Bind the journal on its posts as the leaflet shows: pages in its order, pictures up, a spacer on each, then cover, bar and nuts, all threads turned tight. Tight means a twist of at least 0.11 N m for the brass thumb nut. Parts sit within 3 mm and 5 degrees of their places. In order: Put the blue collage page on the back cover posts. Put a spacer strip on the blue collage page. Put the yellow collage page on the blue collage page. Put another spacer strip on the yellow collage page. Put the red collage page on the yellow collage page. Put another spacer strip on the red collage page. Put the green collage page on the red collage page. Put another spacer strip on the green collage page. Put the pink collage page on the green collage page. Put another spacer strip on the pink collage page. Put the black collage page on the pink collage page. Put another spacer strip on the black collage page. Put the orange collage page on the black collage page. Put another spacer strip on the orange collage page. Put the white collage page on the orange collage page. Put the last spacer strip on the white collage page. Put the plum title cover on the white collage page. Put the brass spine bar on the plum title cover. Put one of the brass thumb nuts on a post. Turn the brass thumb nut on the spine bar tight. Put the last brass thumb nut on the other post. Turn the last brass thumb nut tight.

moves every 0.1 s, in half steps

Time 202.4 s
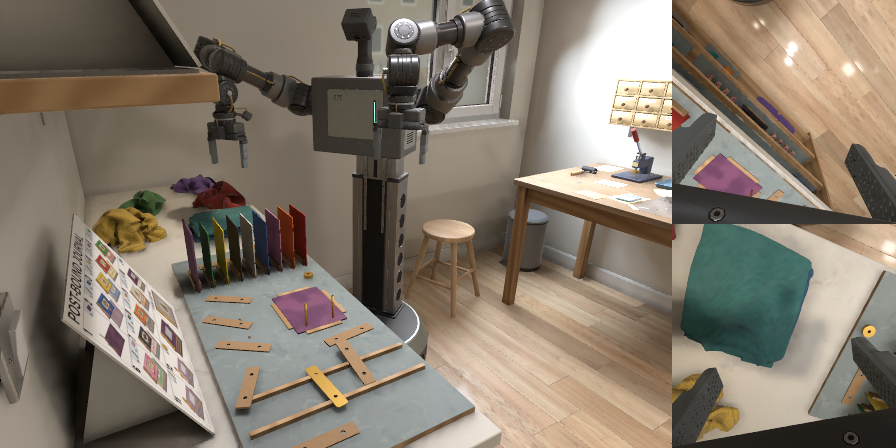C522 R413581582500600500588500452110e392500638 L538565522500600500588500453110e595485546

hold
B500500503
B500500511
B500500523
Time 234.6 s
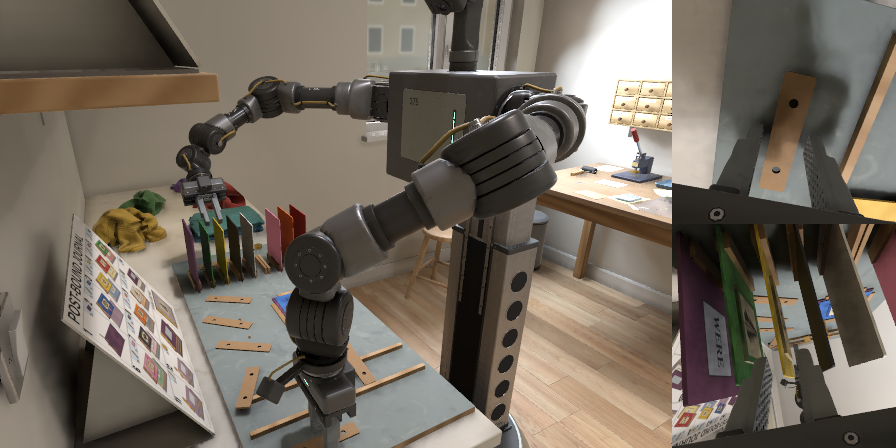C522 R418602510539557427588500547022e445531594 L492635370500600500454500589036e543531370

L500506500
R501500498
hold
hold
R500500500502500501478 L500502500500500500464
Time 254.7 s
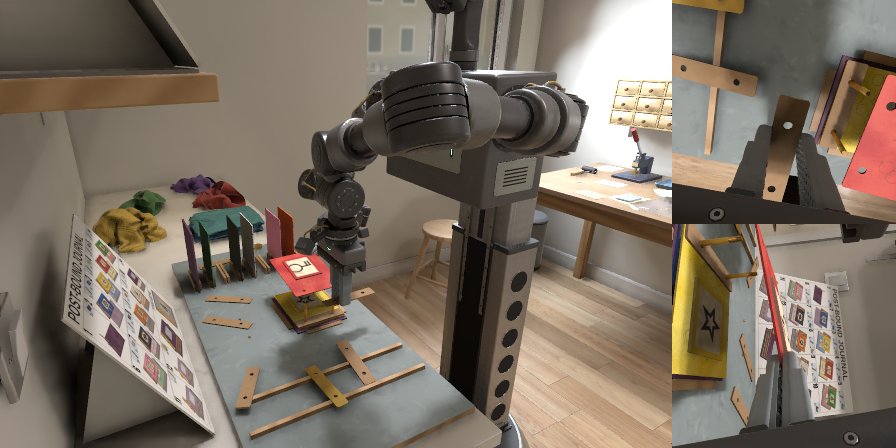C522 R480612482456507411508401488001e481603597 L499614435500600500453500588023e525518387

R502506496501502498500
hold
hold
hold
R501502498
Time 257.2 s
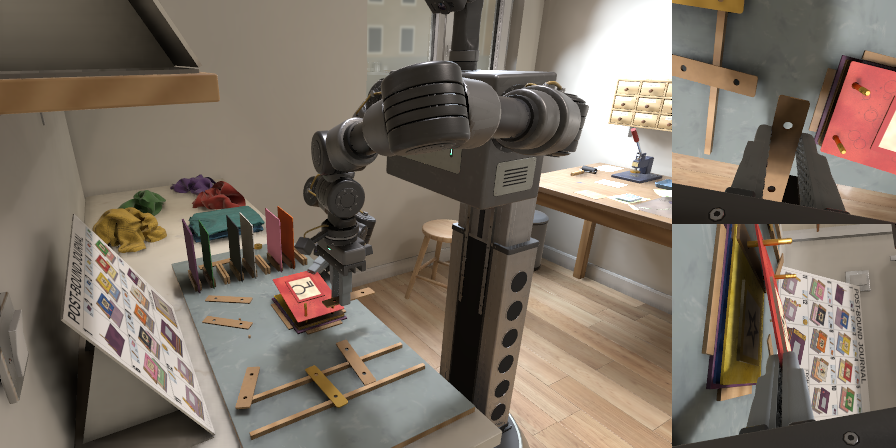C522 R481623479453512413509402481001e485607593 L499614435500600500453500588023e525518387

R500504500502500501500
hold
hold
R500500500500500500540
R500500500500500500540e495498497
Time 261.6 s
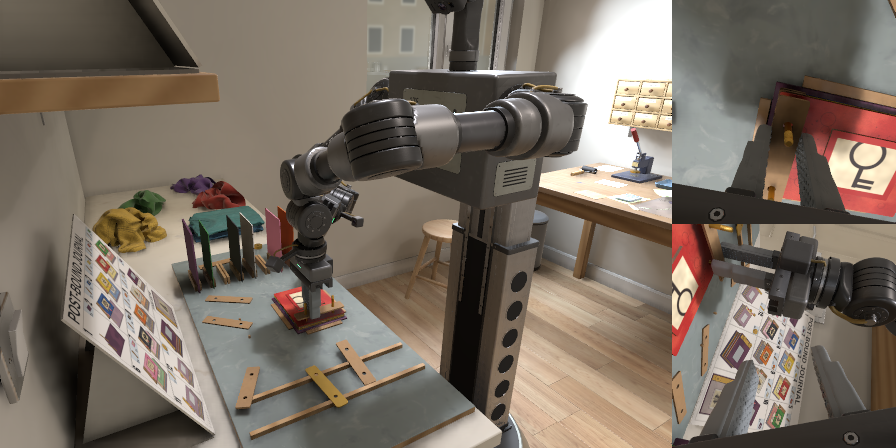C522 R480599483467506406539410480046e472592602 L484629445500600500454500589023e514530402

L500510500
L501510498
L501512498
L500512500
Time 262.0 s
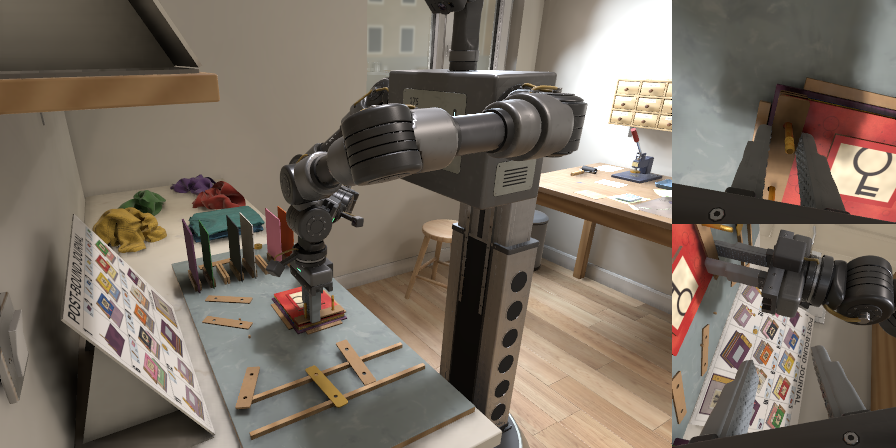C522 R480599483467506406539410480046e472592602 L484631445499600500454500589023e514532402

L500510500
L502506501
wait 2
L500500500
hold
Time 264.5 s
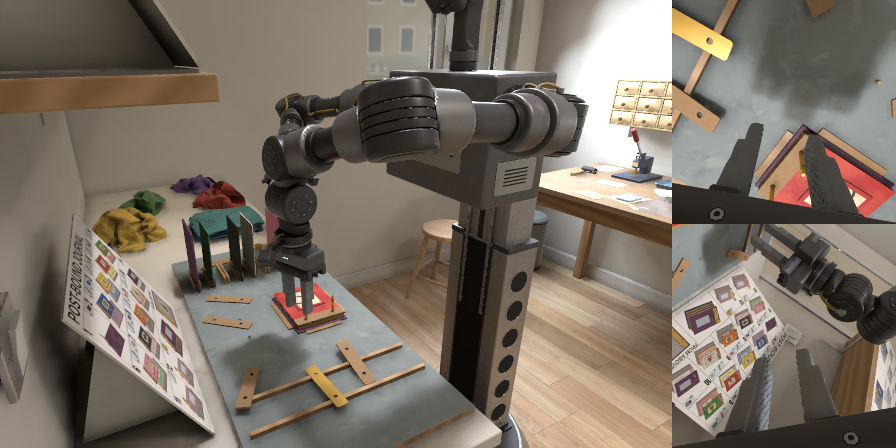C522 R458575495494521402573434482022e462544624 L478617428503600497421504562036e518522395

R405508543522460536500 L456510412496446500500e501500498
R405516541521458538500 L452512410496446500500
R407526535518458539500 L449518411495446502500
R406530533515456540500 L449518412495446502500
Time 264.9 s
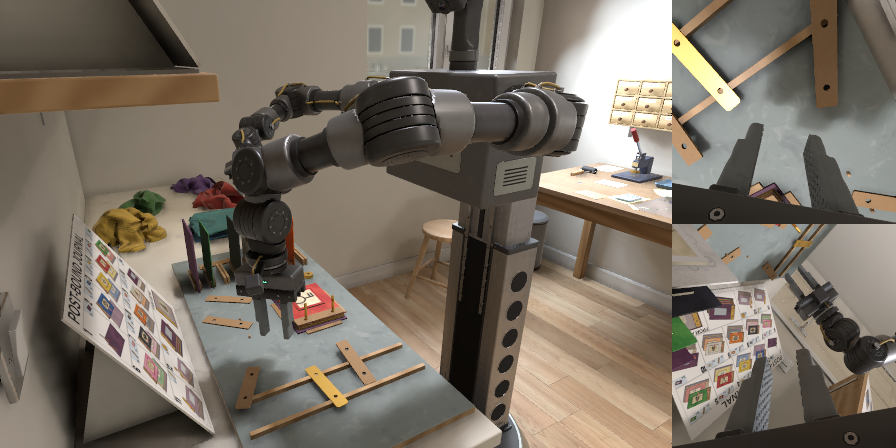C522 R439578504514535408591458498022e461536623 L468619410505600496404506528036e518524396

R406536533513456540500 L450522422495450502500
R405542532511454540500 L454522436494458503500
R404550529509456539500 L468520458495472502500
R407552524506456537500 L481516476497484501500
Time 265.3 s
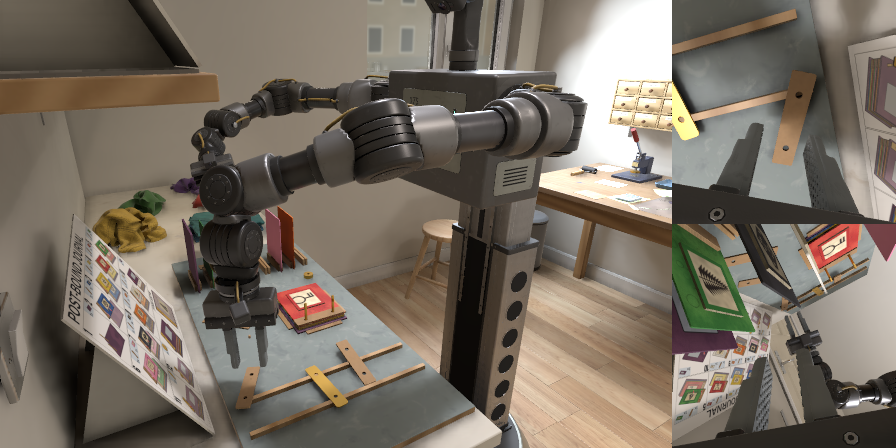C522 R420586511531548418595482525022e451531608 L460623397506600494400505498036e513531403

R418554514506462532500 L491510491497494501500
R436550505506468528500
R463540497503480520500
R485528494501490512500
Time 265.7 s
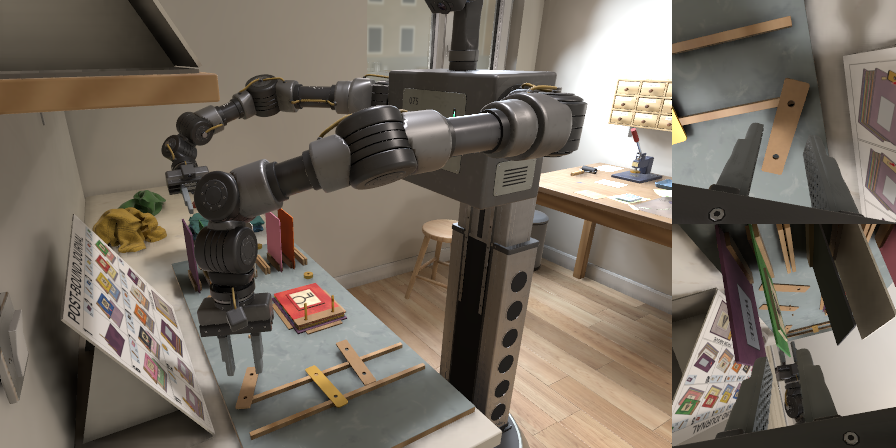C522 R407594513539556427589498546022e443529589 L458624395506600493400505495036e512533405

R497516496502496505500 L502498501
R499506497
hold
hold
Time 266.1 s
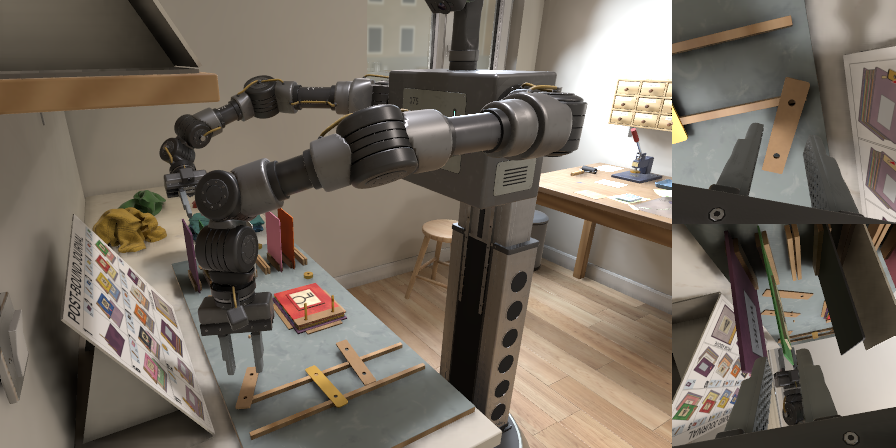C522 R406596513539557428588500547022e443530587 L459624396505600493400505495036e512533404

hold
hold
R505504496 L500508504
R508510488 L501518507497502501500
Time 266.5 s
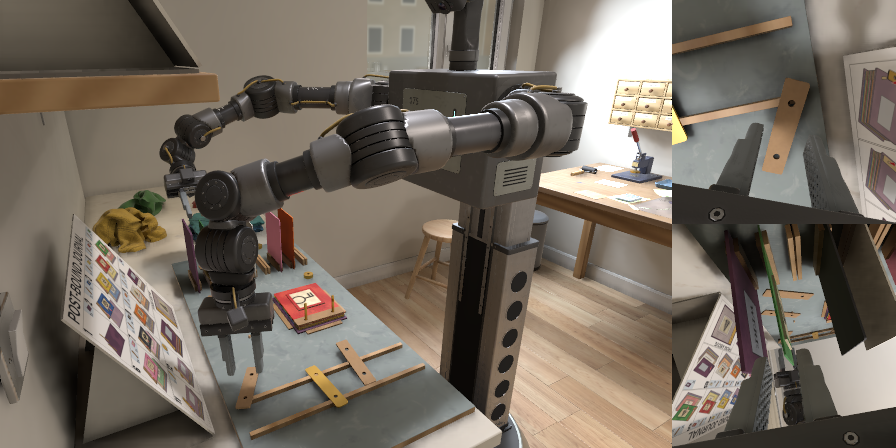C522 R407597512538558428588500547022e443530587 L459625396505600493400505495036e512533405

R513516480 L500530509495504502500
R515520476 L498536508495504502500
R516520474 L499536506
R512518477 L501532503
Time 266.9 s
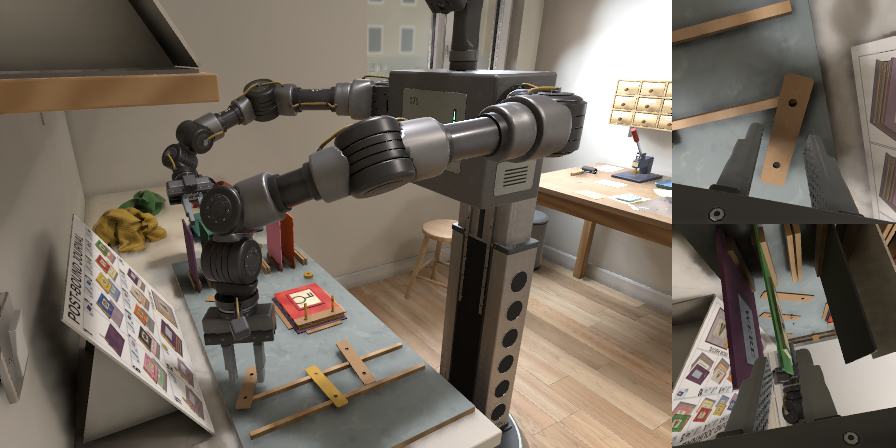C522 R409600508539558428588500547022e443532586 L459631397505599490400504497036e512537406

R508512484 L499522502
R506508492 L502514501
hold
hold
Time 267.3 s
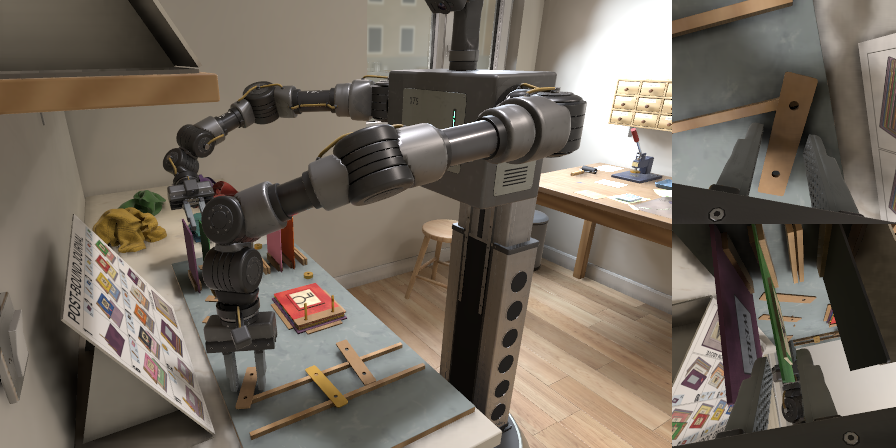C522 R411603505539558428588500547022e443534585 L459635398504599490400504497036e511540407

hold
hold
R500498500500500500478 L500500500500500500464
hold
R500500500
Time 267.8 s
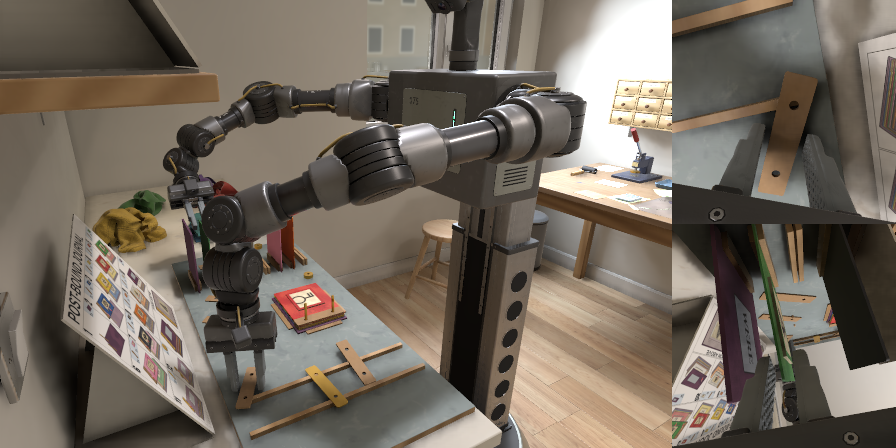C522 R411602505538558428588500547010e443533585 L459635398504599490400504497026e511540407

hold
hold
hold
R502498501 L500498500
R502492501 L500490500
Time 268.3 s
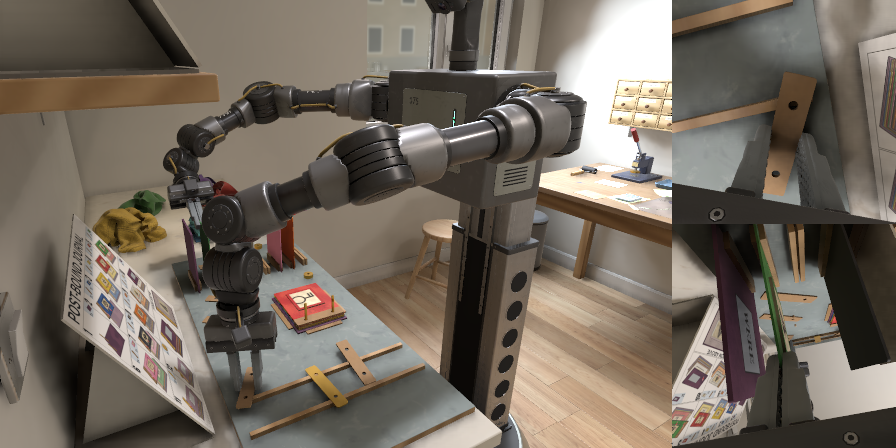C522 R410602505538558428588501547001e443534585 L459635398504599490400504497023e511540407

R502480501 L502478501500502500500
R503458499499502497500 L513460509500510500500
R507440495497506494500e506468523 L527450521503522499500
R519420485490512488500e511480544 L549448537504536500500
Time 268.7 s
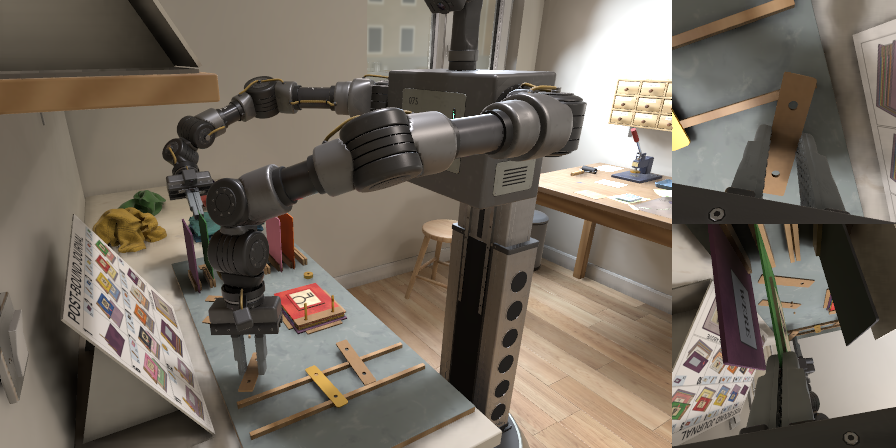C522 R411593505537555426590499544001e443530588 L462627400503599490400504508023e514533402

R533412476483522480500e519498568 L566454550505550498500e542438441
R548416464480530474500e528524580 L577464560505556498500
R562422455475534469500 L581468565506558497500
R573434450474538468500 L582472567508560497500
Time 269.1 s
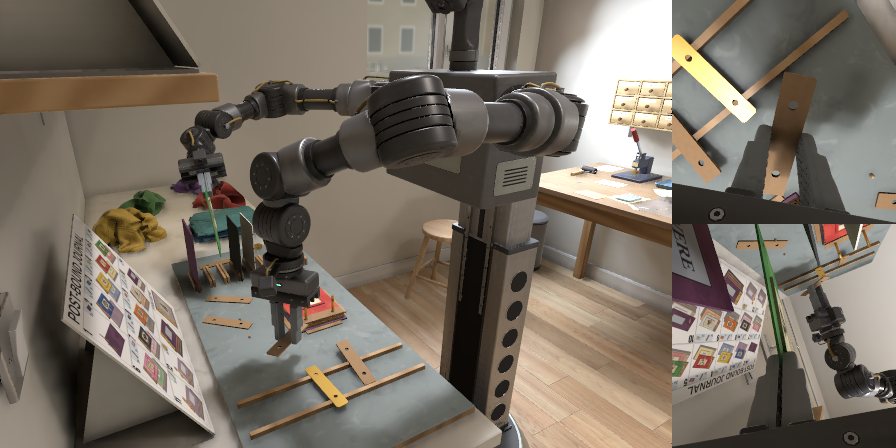C522 R421577497528538412596487525001e448533602 L477619413501600493411504545023e522522391

R579446448473538466500 L583476566508560497500
R583460448475538462500 L580478567508558497500
R585472449476538460500 L579480568506558497500e514472491
R584486456476538458500e516544517 L566486568506554497500
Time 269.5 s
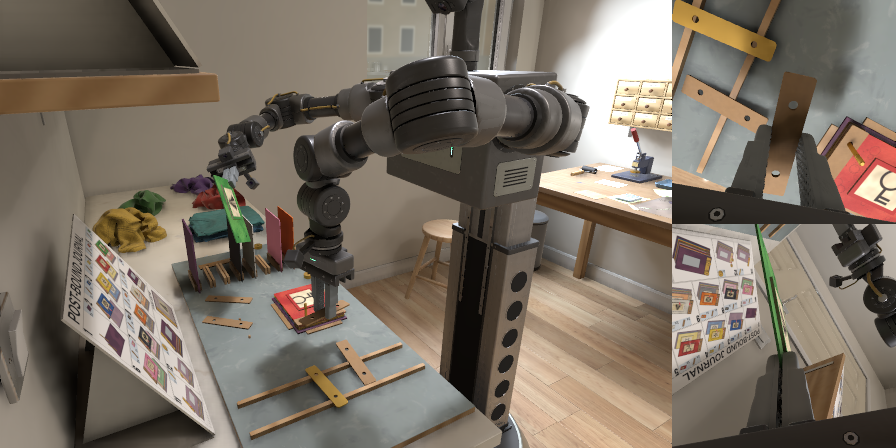C522 R438569486510517402594465503001e454543612 L493615426499600497436502577023e527517386

R583498462478536455500e512552504 L553492563505546498500
R579512469481534454500e508560488 L531498548504532497500
R576522470482534452500e507574479 L516502531503518499500
R573532477484532453500e508584471 L504504513
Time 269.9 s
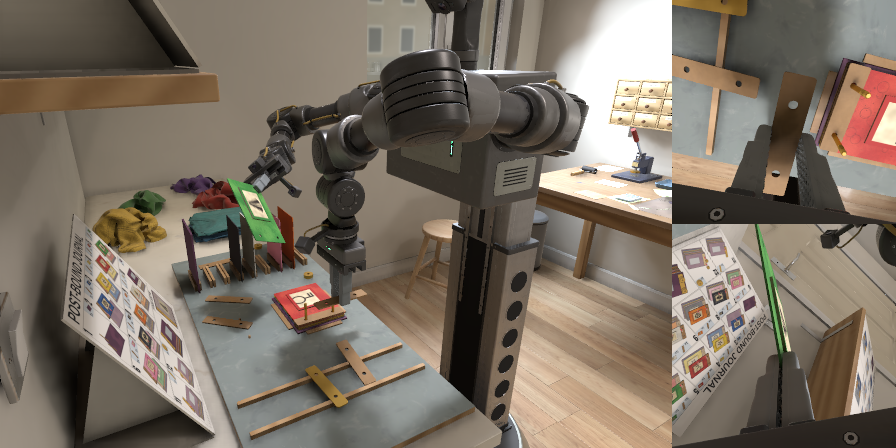C522 R453572480489504401577437489001e456555611 L499614435500600500453500588023e525515388

R573542481485530451500
R570556487486528450500
R567566492486526450500
R561578500486526452500
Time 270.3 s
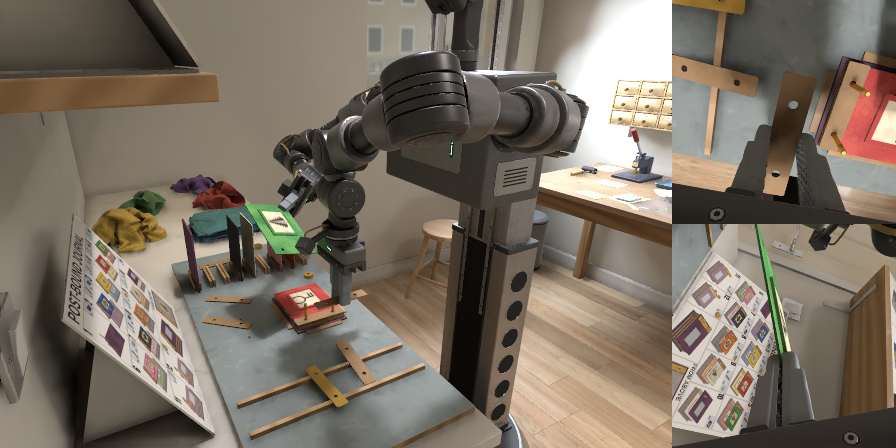C522 R467584478471502404547413484001e461577603 L499614435500600500453500588023e525515388

R557588507486524452500
R549596514490522454500e586604482
R541598517490520459500e580580490
R533594515492518467500e569562493
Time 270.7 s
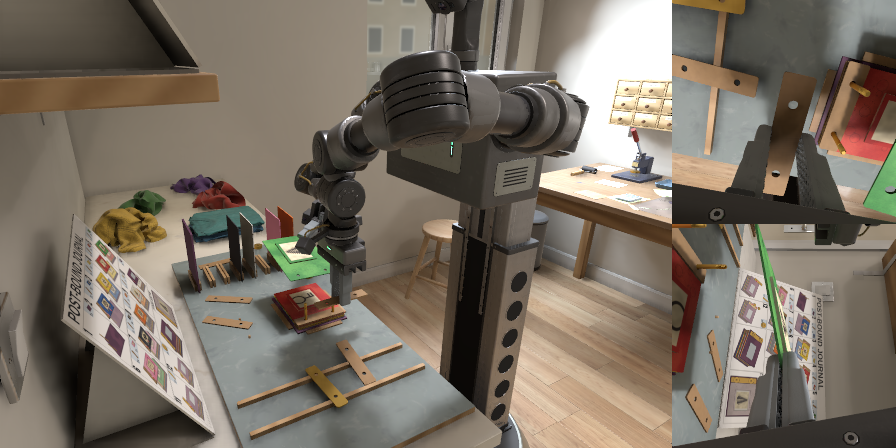C522 R477603480458506410516402486001e478599599 L499614435500600500453500588023e525515388

R524578510494514477500
R514550503496508487500
R510528498
R504512497499500497500
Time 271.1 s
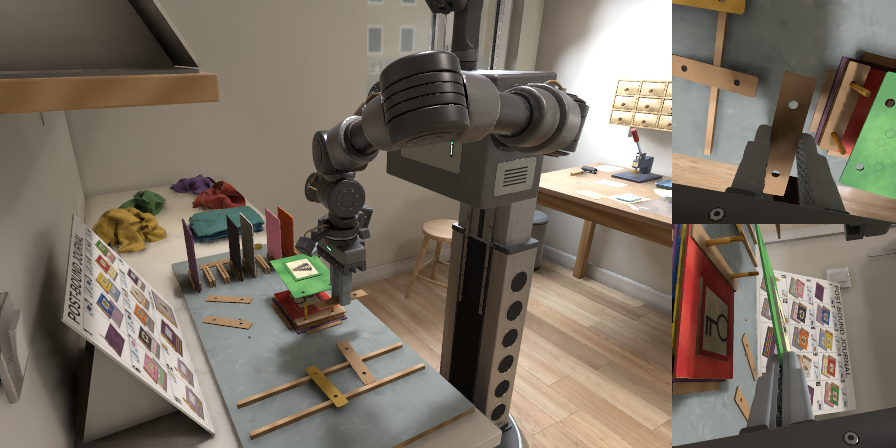C522 R480613481454508412507401488001e486606598 L499614435500600500453500588023e525515388

R501504498
hold
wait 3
R501502498
R502504496
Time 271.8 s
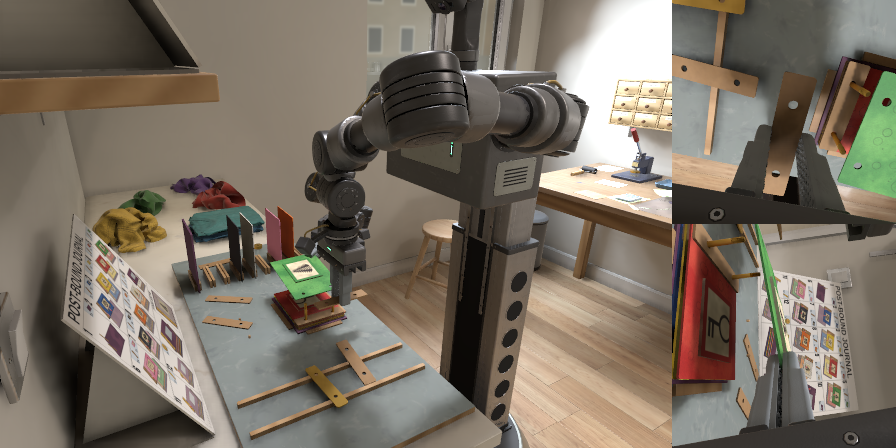C522 R480613481454508411506401488001e486606598 L499614435500600500453500588023e525515388

R503508495502500501500
R503508495
R503508495
R503508495
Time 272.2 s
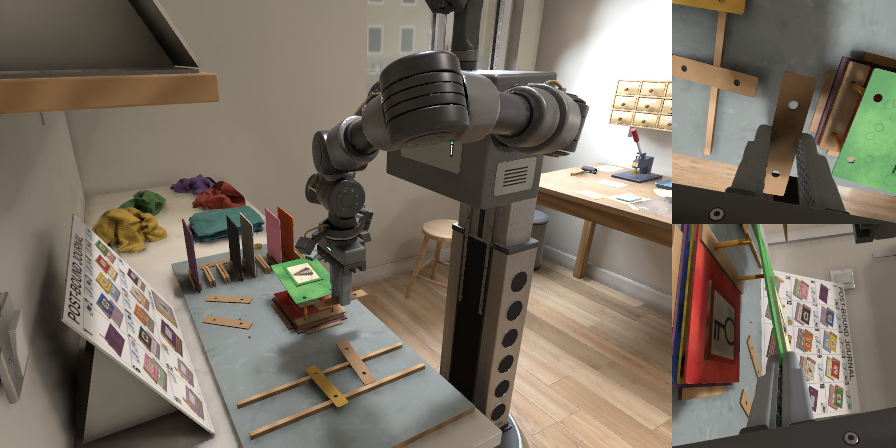C522 R480615480454509412507401487001e487607597 L499614435500600500453500588023e525515388

R503510495
R502510496
R500510500
R499512502
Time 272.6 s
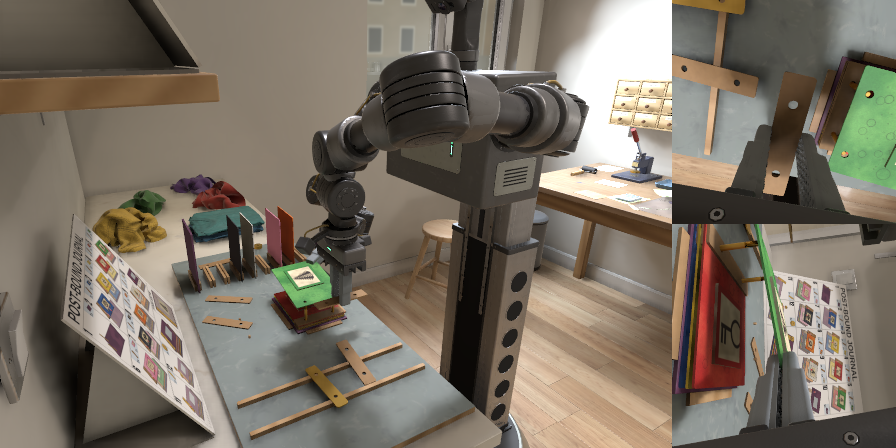C522 R480617479454508412507401487001e487607596 L499614435500600500453500588023e525515388

R500512500502500501500
R500512500504500502500
R503512499504500502500
R502512501504500502500
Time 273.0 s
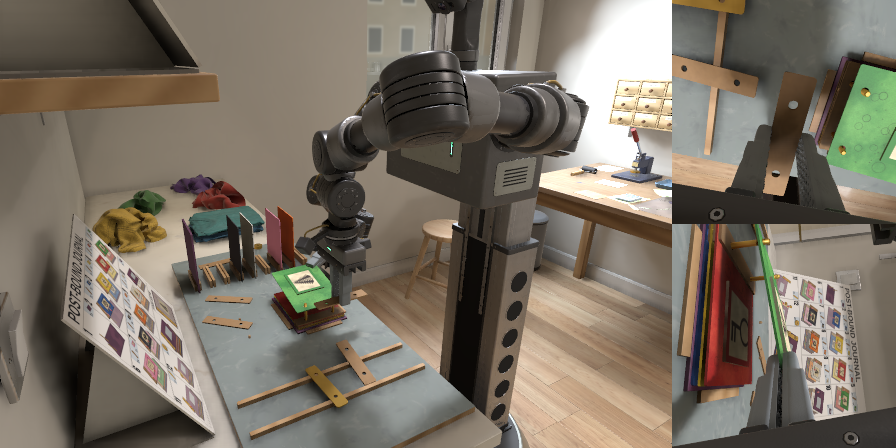C522 R480619479454510412508401485001e488608596 L499614435500600500453500588023e525515388

R501512498504500502500
R500512500504500502500
R500512500504500502500
R500510500504500502500
